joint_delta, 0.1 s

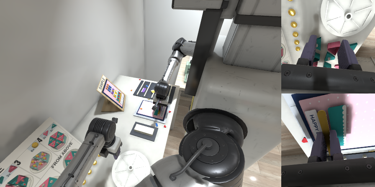R joints 62 59 -115 131 43 -67 -8, 266 -254 43, 0 0 -100, 100 6 0, 11. L joints 71 52 -92 133 69 -85 -4, 354 193 184, 0 0 -100, -100 -6 0, 44. Torso joints 588. Base. Camera 111 383 763, 32 -67 -67, -92 -40 -4

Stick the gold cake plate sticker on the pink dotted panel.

R496498500495498503500489 B500500500
